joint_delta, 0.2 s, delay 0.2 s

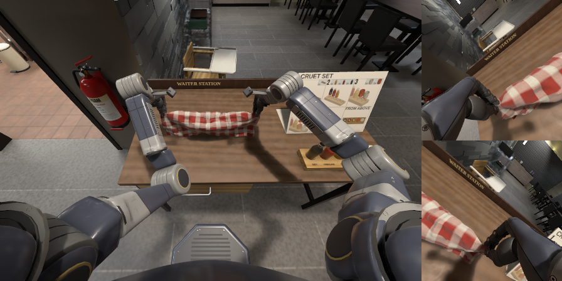R joints 42 67 -73 86 43 -74 37, 607 -206 971, 0 0 -100, 100 0 0, 0, tips 15 33 124, 24 46 124, 6 47 125, -10 43 56, -22 42 51. L joints -22 47 38 86 -18 -88 -20, 605 213 971, 0 0 -100, -100 -1 0, 0, tips 15 -39 125, 24 -48 125, 5 -49 125, -10 -42 56, -22 -42 51. Torso joints 600. Base. Head 0 54. Camera 108 -1 1451, 58 0 -81, 0 -100 0

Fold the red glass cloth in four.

R542466464557471504523500t504534484i494486492m497484490r500500500l500500500 L476439516558527499497500t504463481i493518492m500515491r500501500l500500500 B500500500
